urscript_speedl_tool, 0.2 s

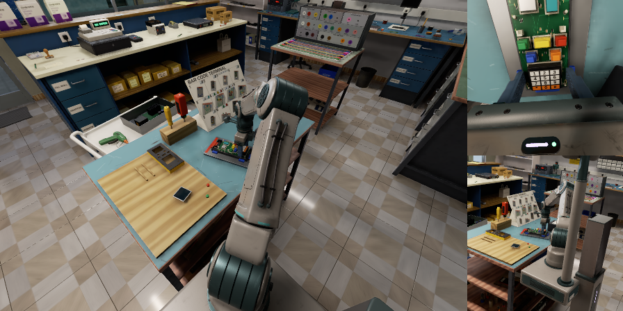R 46 654 701, 0 100 0, 40 0 92, 66. Base. Camera 704, 0 70 71, 100 0 0

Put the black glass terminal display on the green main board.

speedl(in_tool([0.001, 0.000, -0.009, 0.00, 0.00, 0.00]), a=5)
rq_move(103)
set_base([0.000, 0.000, 0.00])
